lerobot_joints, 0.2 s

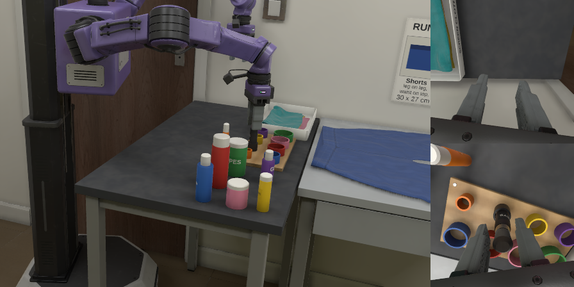R joints 111 40 62 93 -48 -89 61, 544 -194 96, 1 0 -100, -20 98 0, 36. L joints 154 17 13 97 -3 -74 99, 518 244 212, 0 0 -100, -88 47 0, 40. Torso joints 695. Base. Camera 368 -1539 517, 5 94 -34, 100 -2 7
{"right_j1.pos": 110.8, "right_j2.pos": 39.9, "right_j3.pos": 61.6, "right_j4.pos": 92.7, "right_j5.pos": -48.3, "right_j6.pos": -88.9, "right_j7.pos": 61.2, "right_grip.pos": 39, "left_j1.pos": 154.4, "left_j2.pos": 16.6, "left_j3.pos": 13.4, "left_j4.pos": 96.8, "left_j5.pos": -2.8, "left_j6.pos": -73.5, "left_j7.pos": 99.2, "left_grip.pos": 43, "t1.pos": 695.2, "forward.pos": 0.0, "left.pos": 0.0, "turn_left.pos": 0.0}

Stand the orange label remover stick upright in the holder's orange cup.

{"right_j1.pos": 115.9, "right_j2.pos": 43.1, "right_j3.pos": 62.3, "right_j4.pos": 96.0, "right_j5.pos": -43.9, "right_j6.pos": -94.3, "right_j7.pos": 65.3, "right_grip.pos": 39, "left_j1.pos": 154.4, "left_j2.pos": 16.5, "left_j3.pos": 13.5, "left_j4.pos": 96.8, "left_j5.pos": -2.8, "left_j6.pos": -73.5, "left_j7.pos": 99.2, "left_grip.pos": 43, "t1.pos": 695.3, "forward.pos": 0.0, "left.pos": 0.0, "turn_left.pos": 0.0}
